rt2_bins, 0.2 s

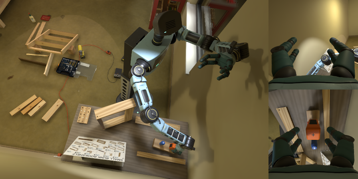R 583 -373 235, 0 -1 -100, 31 -95 1, 70, tips 19 -43 131, 19 43 131, -19 42 131, -19 -43 131. L 394 -164 876, -35 -93 6, -88 30 -37, 85, tips 19 50 131, 19 -51 131, -19 -51 131, -19 50 131. Base. Camera 298 -687 1441, -18 37 -91, 80 60 8

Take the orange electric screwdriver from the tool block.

0 129 127 107 128 128 128 95 128 128 128 128 128 128 128 128 128 128 128 128 128 128 128 128 128 128 62 128 128 128 128 128 128 128 128 128 128 128 128 128 128 128
